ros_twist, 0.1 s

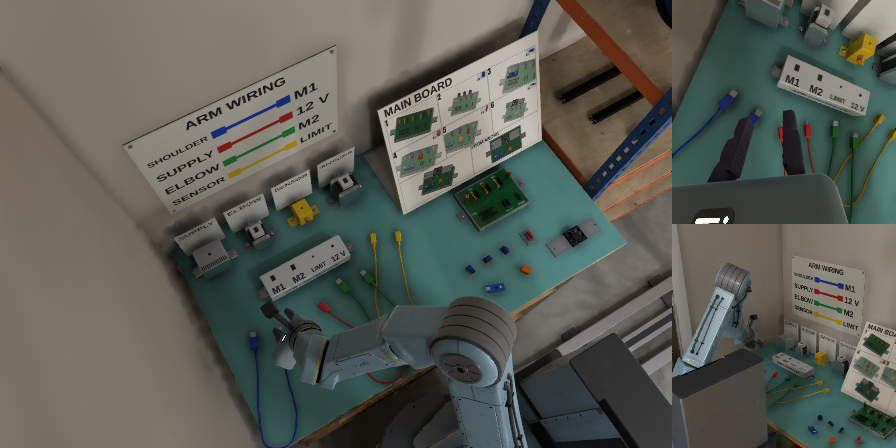R 231 -476 131, 6 -71 -70, -83 -43 37, 36. Base. Camera 267 -184 1306, -18 -33 -93, -87 50 -1

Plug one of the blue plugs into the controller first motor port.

twist: {linear: {x: 0.033, y: 0.087, z: -0.050}, angular: {x: -0.08, y: -0.82, z: -1.12}}
gripper: {position: 0.036}
cmd_vel: {linear: {x: 0.000, y: 0.000}, angular: {z: 0.00}}
